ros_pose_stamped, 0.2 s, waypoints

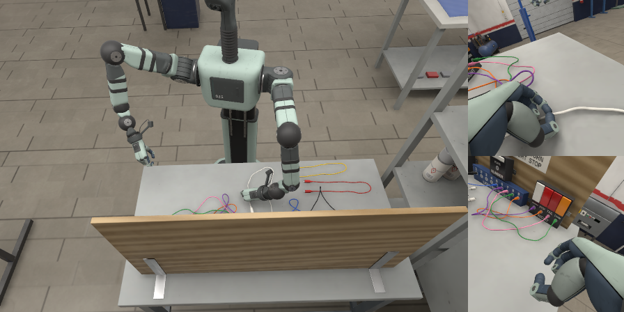R 403 -287 147, -11 41 -91, 97 26 0, 10, tips 14 24 91, 14 55 92, 5 37 62, -8 34 55. L 401 139 5, -46 -22 -86, -42 91 -1, 0, tips 15 -31 91, 16 -43 92, 6 -37 57, -8 -35 50. Base. Camera 1085 257 1247, -57 -15 -81, -21 98 -3
right_pose: {position: {x: 0.4033, y: -0.2871, z: 0.1469}, orientation: {x: -0.594, y: -0.775, z: -0.131, w: 0.172}}
right_gripper: {position: 0.0099}
right_thumb: {thumb_x: 0.0142, thumb_y: 0.0235, thumb_z: 0.0907}
right_index: {index_x: 0.0144, index_y: 0.0551, index_z: 0.0918}
right_middle: {middle_x: 0.0055, middle_y: 0.0369, middle_z: 0.0619}
right_ring: {ring_x: -0.0084, ring_y: 0.0336, ring_z: 0.0552}
left_pose: {position: {x: 0.4014, y: 0.1386, z: 0.0049}, orientation: {x: 0.208, y: -0.941, z: 0.061, w: 0.259}}
left_gripper: {position: 0.0000}
left_thumb: {thumb_x: 0.0146, thumb_y: -0.0314, thumb_z: 0.0910}
left_index: {index_x: 0.0162, index_y: -0.0426, index_z: 0.0920}
left_middle: {middle_x: 0.0056, middle_y: -0.0369, middle_z: 0.0570}
left_ring: {ring_x: -0.0083, ring_y: -0.0347, ring_z: 0.0505}
base: {forward: 0.0000, left: 0.0000, turn_left: 0.000}

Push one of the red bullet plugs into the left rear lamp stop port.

right_pose: {position: {x: 0.4032, y: -0.2870, z: 0.1469}, orientation: {x: -0.594, y: -0.775, z: -0.131, w: 0.172}}
right_gripper: {position: 0.0104}
right_thumb: {thumb_x: 0.0143, thumb_y: 0.0235, thumb_z: 0.0907}
right_index: {index_x: 0.0143, index_y: 0.0549, index_z: 0.0918}
right_middle: {middle_x: 0.0054, middle_y: 0.0367, middle_z: 0.0619}
right_ring: {ring_x: -0.0084, ring_y: 0.0338, ring_z: 0.0546}
left_pose: {position: {x: 0.4015, y: 0.1385, z: 0.0050}, orientation: {x: 0.208, y: -0.941, z: 0.061, w: 0.259}}
left_gripper: {position: 0.0041}
left_thumb: {thumb_x: 0.0146, thumb_y: -0.0254, thumb_z: 0.0910}
left_index: {index_x: 0.0152, index_y: -0.0526, index_z: 0.0920}
left_middle: {middle_x: 0.0056, middle_y: -0.0369, middle_z: 0.0610}
left_ring: {ring_x: -0.0083, ring_y: -0.0337, ring_z: 0.0545}
